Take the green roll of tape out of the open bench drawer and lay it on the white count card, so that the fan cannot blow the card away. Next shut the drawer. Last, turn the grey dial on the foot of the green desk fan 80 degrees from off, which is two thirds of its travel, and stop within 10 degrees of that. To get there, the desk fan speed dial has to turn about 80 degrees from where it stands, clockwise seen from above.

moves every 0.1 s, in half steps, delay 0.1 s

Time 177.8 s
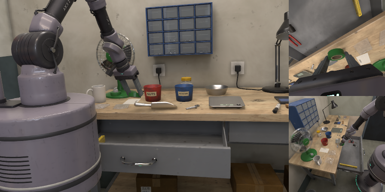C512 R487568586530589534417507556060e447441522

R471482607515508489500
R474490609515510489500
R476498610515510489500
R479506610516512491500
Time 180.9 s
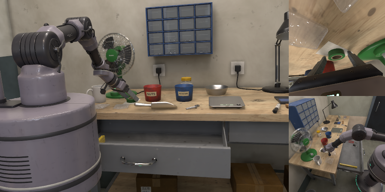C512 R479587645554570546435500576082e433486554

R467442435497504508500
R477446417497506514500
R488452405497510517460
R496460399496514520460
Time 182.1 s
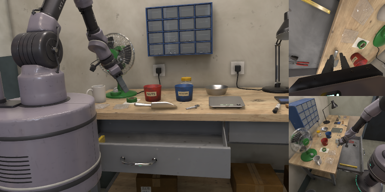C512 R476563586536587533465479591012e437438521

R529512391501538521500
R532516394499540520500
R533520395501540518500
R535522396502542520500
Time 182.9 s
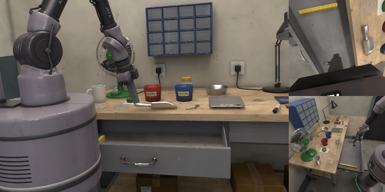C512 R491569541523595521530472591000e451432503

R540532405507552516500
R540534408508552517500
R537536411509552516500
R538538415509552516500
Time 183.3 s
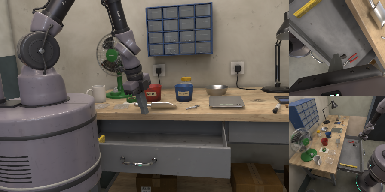C512 R500576520518596519566474570000e464436494

R537540419511554515500
R537546422512554513500
R535552426512552513500
R535562432515550513500
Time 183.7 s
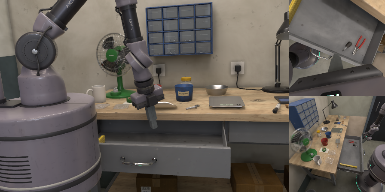C512 R508586502514596522591478536000e478443483

R532572440516550515500
R527582453516546515500
R518592469518540513500
R507596490518532513500
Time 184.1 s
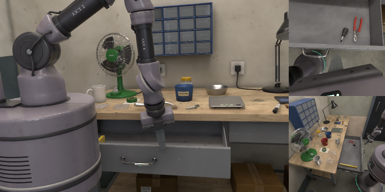C512 R514602490512595530599488498000e492459469

R501590504514524512500
R498570513510514507500
R497548511507508504500
R498526504
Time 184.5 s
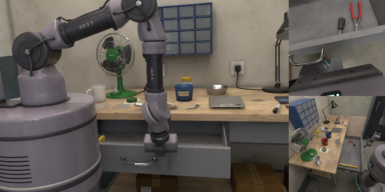C512 R514621490509592539598499480000e501479464

R500508500500502500500
hold
hold
R505500517
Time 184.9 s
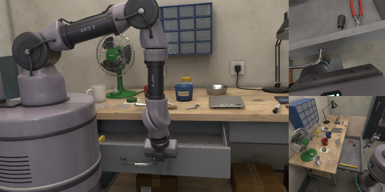C512 R514624490509591539597500478000e502483464

R509500536
R510500546503500500500
R512500551509500497500
R517502569516500496500
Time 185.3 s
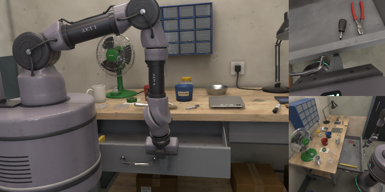C512 R516624497509591540597500477000e502483469

R521502587520500495500
R524502598524500494500
R525502603527500494500
R525502606530500494500
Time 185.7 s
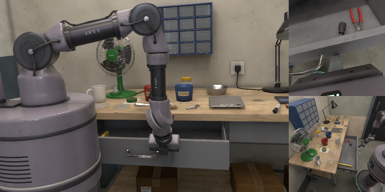C512 R520625515512584552597500477000e503488478

R525502606530500494500
R525502606529500492500
R523502604530500491500
R525500603531500493500
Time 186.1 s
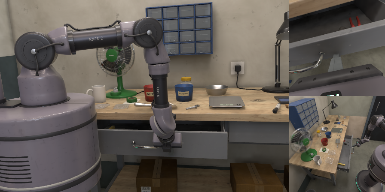C512 R525625538516571569597500478000e503498489

R525500603530500494500
R525500603524500494500
R523502601520500495500
R522500591516502496500
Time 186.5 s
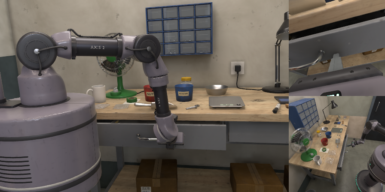C512 R531626562518554582598500478000e501511499

R520500577510502496500
R515500557
R509500538
R504500519
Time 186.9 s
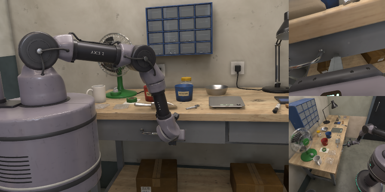C512 R535626579519547586598500478000e496519508

R503500506
hold
hold
hold
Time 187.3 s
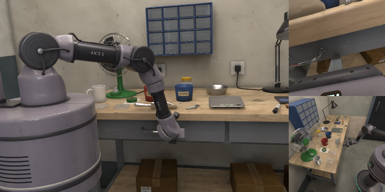C512 R535626581520547586597500478000e495520509

R500500500
R501500504
R503500509
R502500511
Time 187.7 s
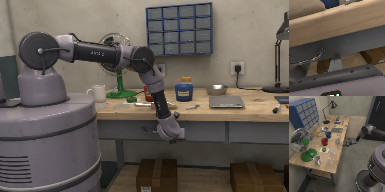C512 R536626582520547586597500478000e495520510

R502500511
R501500510
R501500510
R504500510
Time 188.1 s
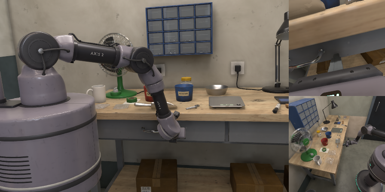C512 R536626585520547586597500478000e494520511

R504500513
R501502501
R501500501
hold
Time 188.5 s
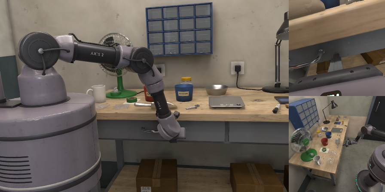C512 R536626584520547586597500478000e494521511

hold
hold
hold
R494496476
R485488451499500501500
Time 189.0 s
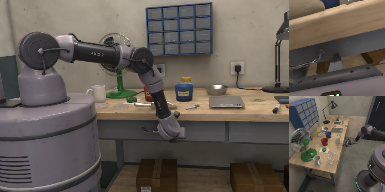C512 R536626585520547586597500477000e494521511

R477474440493504501500
R469462441486506502500
R463448452480508502500
R456436465473508500540
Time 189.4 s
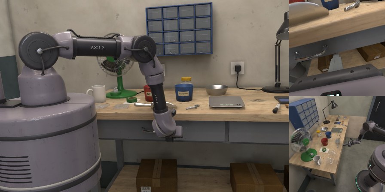C512 R531620572522552582597499474000e497508508

R449426474468506495540
R443418480465502492540
R440416488465498489540
R438416498465496486540
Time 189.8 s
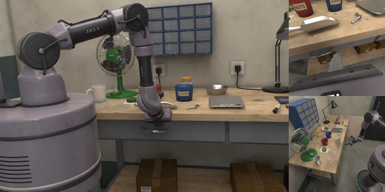C512 R521604566529568567595489470004e490479513

R436418511468492486523
R437420523471490486500
R438426539475488488500
R437432553479486489500
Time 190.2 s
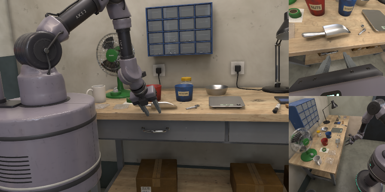C512 R507586568535578552594472480048e470455519

R441442569485486492500
R445452582490488498500
R449462592494488503500
R454468597498488504500
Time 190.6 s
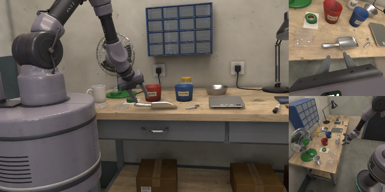C512 R494573582535582546593465492048e452445522

R458476602501488507500
R458480605504488510500
R455482607508490512500
R455482610509490513500
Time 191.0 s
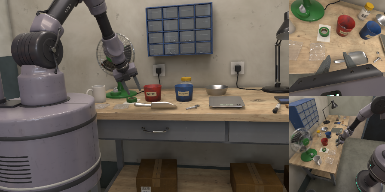C512 R485567604526583548595469501048e446447528

R454484612509488516500
R452486613514486517500
R452488616518484519500
R454492614519484520500
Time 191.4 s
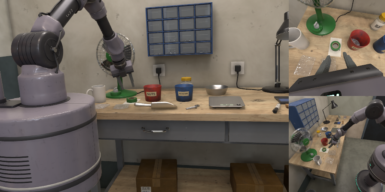C512 R475565627513582555598480507048e445454535

R454500612520484522500
R452506607525484521500
R454510603526482519500
R457514595526482516500
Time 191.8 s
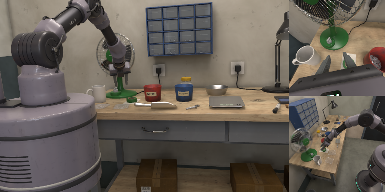C512 R464566651494574567598494516048e446469544

R468514574524488514500
R480510549519492509500
R492506524513496505500
hold
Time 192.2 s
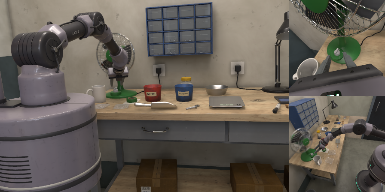C512 R456568667480562576597500526048e447485550

R504502502
hold
hold
hold
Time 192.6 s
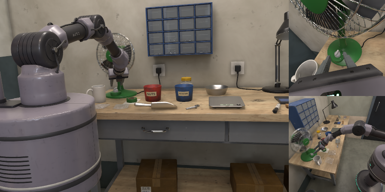C512 R456568668479560577596500526048e447487551

hold
R497510511
R492520524
R489526532
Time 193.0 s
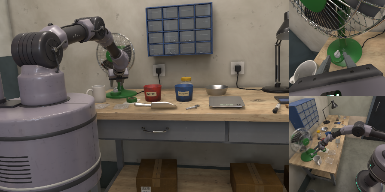C512 R455570670479560577596500526048e447489551

R489526535499498501500
R489522532
R492520527
R495514521
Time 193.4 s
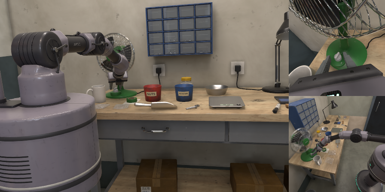C512 R453575676478561576596501528048e446504553

R497512517
R498508513503502500500
R500504508504502499500e495542494
Re496528496
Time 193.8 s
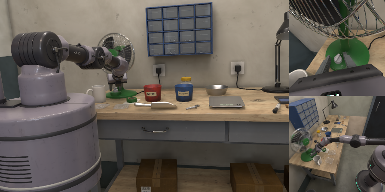C512 R452577679478561576596501527048e444519553

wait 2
R500500500500500500460
R500500500500500500460
R500500500500500500460
hold
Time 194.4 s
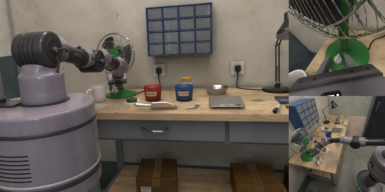C512 R452578680479560577596500527048e444522552

hold
R500500500500500500468
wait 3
R499500501
hold
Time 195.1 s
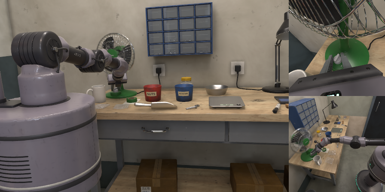C512 R452578680479560577596500527030e444522552

hold
R498500504500504500500e497470506
R500500503497512500500
R500502503493518498500
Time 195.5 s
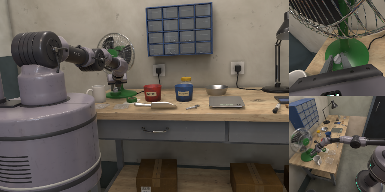C512 R452578680480560577597500525030e444520553

R499502501492522497500
R500502500493526498500
R500502500494526500500
R500502500496522501500
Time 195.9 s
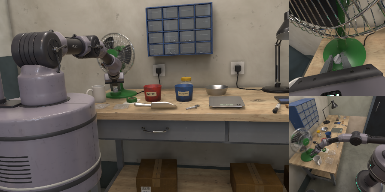C512 R453578680495565576600499507030e439506555

R499502501496522501500
R499502501496522501500
R499502501497520503500
R499502501499520501500
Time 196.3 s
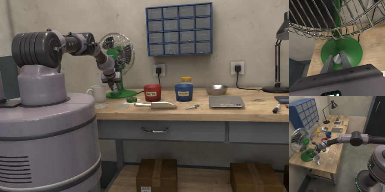C512 R453578680509567573599499488030e434504556

R499502501499522501500
R497502503499524501500
R497502503501524501500
R497502503501520501500
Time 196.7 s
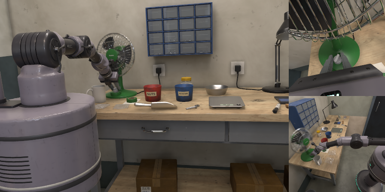C512 R454578680522569569595499470030e429508557

R496502501501516501514
hold
hold
R498500504501500501500
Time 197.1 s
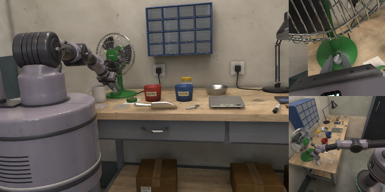C512 R453578679531568566591499458040e426515557

R503500503501498501500
R499502501500486500500
R497502500500472500500
R499500499500468500500
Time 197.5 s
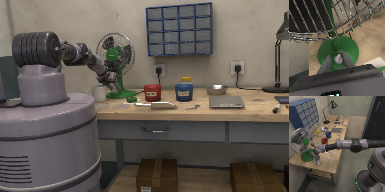C512 R453578680528568568593500462044e427513557

R499498499501468501500
R499500499501470501500
R500498500503472500500
R500500500504472502500
